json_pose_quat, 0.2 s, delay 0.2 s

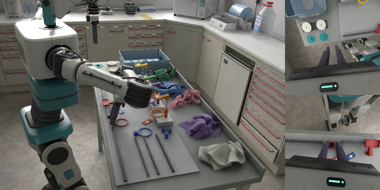R 248 -206 29, -24 10 -97, 40 92 0, 29. L 400 329 255, 0 0 -100, -31 -95 0, 24. Base. Camera -183 -1126 738, 48 73 -49, 85 -53 3
{"right": {"position": [0.248, -0.206, 0.029], "rotation": [0.128, -0.201, -0.971, -0.025], "gripper": 0.029}, "left": {"position": [0.400, 0.329, 0.255], "rotation": [0.001, -0.988, 0.157, -0.001], "gripper": 0.024}, "base": [0.000, 0.000, 0.000]}

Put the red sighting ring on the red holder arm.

{"right": {"position": [0.248, -0.206, 0.028], "gripper": 0.000}}
